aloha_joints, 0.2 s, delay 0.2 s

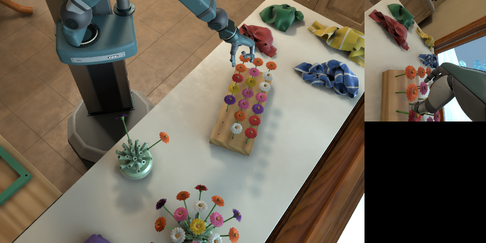R joints -73 35 97 6 -31, 249 610 172, 34 4 -94, -13 99 0, 40, tips 15 9 124, 15 84 126, 7 44 74. Torso joints 618. Base. Camera 1047 192 1177, -49 11 -87, 18 98 3
[-1.278, 0.617, 1.702, 0.102, -0.540, 0.42, 0.015, 0.009, 0.124, 0.015, 0.084, 0.126, 0.007, 0.044, 0.074, 0.618, 0.000, 0.000, 0.000]

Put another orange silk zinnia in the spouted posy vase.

[-1.278, 0.657, 1.708, 0.055, -0.540, 0.32, 0.015, 0.016, 0.124, 0.015, 0.076, 0.126, 0.007, 0.044, 0.074, 0.618, 0.000, 0.000, 0.000]
